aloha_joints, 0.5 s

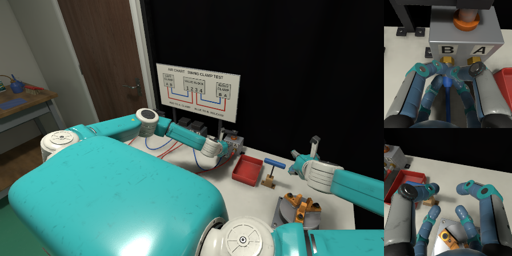R joints 100 94 -113 130 -154 31 41, 501 -328 216, 80 22 -55, -20 -77 -60, 37, tips 0 -25 123, 25 0 123, 0 25 123, -25 0 124. L joints 81 15 -94 69 -152 61 57, 632 6 52, 80 -2 -60, 43 -68 60, 9, tips 0 5 117, 9 0 122, 0 -18 122, -16 0 122. Torso joints 486. Base. Camera -127 -284 719, 70 45 -55, 52 -85 -4
[1.417, 0.253, -1.647, 1.207, -2.652, 1.061, 0.988, 0.07, 0.000, 0.005, 0.117, 0.009, 0.000, 0.122, 0.000, -0.018, 0.122, -0.016, 0.000, 0.122, 1.737, 1.642, -1.965, 2.277, -2.680, 0.547, 0.719, 0.29, 0.000, -0.025, 0.123, 0.025, 0.000, 0.123, 0.000, 0.025, 0.123, -0.025, 0.000, 0.124, 0.486, 0.000, 0.000, 0.000]

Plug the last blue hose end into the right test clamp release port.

[1.435, 0.280, -1.636, 1.275, -2.646, 1.103, 0.995, 0.50, 0.000, 0.036, 0.122, 0.038, 0.000, 0.124, 0.000, -0.042, 0.123, -0.042, 0.000, 0.123, 1.737, 1.642, -1.965, 2.277, -2.680, 0.547, 0.720, 0.29, 0.000, -0.025, 0.123, 0.025, 0.000, 0.123, 0.000, 0.026, 0.123, -0.025, 0.000, 0.124, 0.486, 0.000, 0.000, 0.000]
